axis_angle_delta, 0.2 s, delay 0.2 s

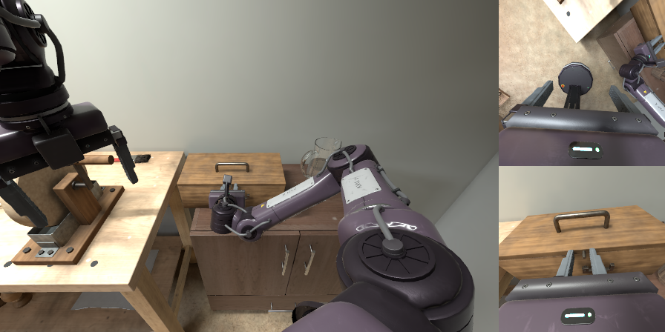R 559 -415 132, 66 -67 -34, -71 -70 0, 30. L 441 -58 439, 0 0 -100, 0 -100 0, 110. Camera 117 -64 666, 55 -56 -61, -71 -70 0

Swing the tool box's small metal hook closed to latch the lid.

right position: -1.5 0.4 -0.3; rotation: 0.61 -0.27 -0.74 0.1
left position: -0.1 -0.1 0.0; rotation: -0.23 -0.88 -0.41 0.1
